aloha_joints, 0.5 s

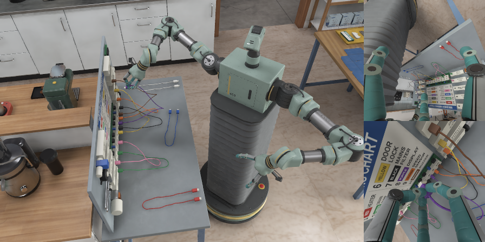R joints 54 110 -51 129 92 -89 -82, 338 -589 358, 42 -43 -80, -60 53 -60, 5, tips 0 -4 141, 14 3 144, -13 3 145. L joints 95 71 -96 122 -88 76 52, 383 230 286, -2 -53 -85, 88 39 -27, 142, tips 0 82 147, 71 -41 147, -71 -41 147. Torso joints 481. Base. Camera 1164 479 1491, -51 -43 -74, -61 79 -4
[1.657, 1.239, -1.674, 2.130, -1.536, 1.335, 0.904, 1.00, 0.000, 0.082, 0.147, 0.071, -0.041, 0.147, -0.071, -0.041, 0.147, 0.941, 1.915, -0.896, 2.258, 1.599, -1.545, -1.433, 0.04, 0.000, -0.004, 0.141, 0.014, 0.003, 0.144, -0.013, 0.003, 0.145, 0.481, 0.000, 0.000, 0.000]

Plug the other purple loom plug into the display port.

[1.655, 1.237, -1.675, 2.127, -1.536, 1.333, 0.903, 1.00, 0.000, 0.082, 0.147, 0.071, -0.041, 0.147, -0.071, -0.041, 0.147, 1.202, 2.111, -1.214, 2.090, 1.322, -1.136, -1.768, 0.11, 0.000, 0.001, 0.138, -0.022, -0.007, 0.116, 0.023, -0.006, 0.117, 0.482, 0.000, 0.000, 0.000]
